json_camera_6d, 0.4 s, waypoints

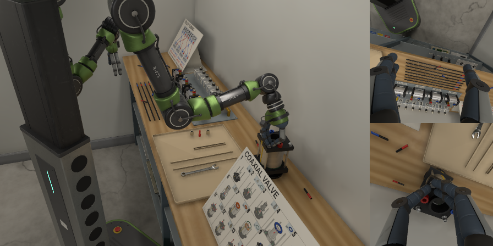R 337 75 1216, -2 83 56, -66 -43 61, 2, tips 0 -9 146, 12 9 147, -12 12 148. L -364 -286 1599, -1 83 55, -44 -50 75, 126, tips 0 75 145, 12 -74 147, -12 -74 147. Base. Camera 1780, 1 -83 -55
{"right": {"position": [0.337, 0.075, 1.216], "rotation": [-0.750, 0.356, -0.557, -0.661, -0.431, 0.615], "gripper": 0.002, "thumb": [0.000, -0.009, 0.146], "index": [0.012, 0.009, 0.147], "middle": [-0.012, 0.012, 0.148]}, "left": {"position": [-0.364, -0.286, 1.599], "rotation": [-0.899, 0.237, -0.368, -0.438, -0.499, 0.748], "gripper": 0.126, "thumb": [0.000, 0.075, 0.145], "index": [0.012, -0.074, 0.147], "middle": [-0.012, -0.074, 0.147]}, "base": [0.000, 0.000, 0.000]}

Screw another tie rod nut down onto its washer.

{"right": {"position": [0.336, 0.083, 1.223], "rotation": [-0.519, 0.467, -0.716, -0.855, -0.291, 0.430], "gripper": 0.000, "thumb": [0.000, -0.009, 0.146], "index": [0.012, 0.008, 0.147], "middle": [-0.012, 0.009, 0.147]}, "left": {"position": [-0.365, -0.286, 1.599], "rotation": [-0.899, 0.237, -0.368, -0.438, -0.498, 0.748], "gripper": 0.126, "thumb": [0.000, 0.075, 0.145], "index": [0.012, -0.074, 0.147], "middle": [-0.012, -0.074, 0.147]}, "base": [0.000, 0.000, 0.000]}
